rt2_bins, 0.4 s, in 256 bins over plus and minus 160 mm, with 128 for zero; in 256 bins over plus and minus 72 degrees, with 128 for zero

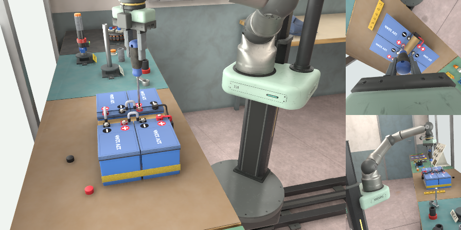R 541 -156 1046, 1 0 -100, 0 100 0, 31. Camera 1133 392 1312, -70 -51 -50, -58 81 -1

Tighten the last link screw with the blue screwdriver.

0 128 128 134 128 128 140 253
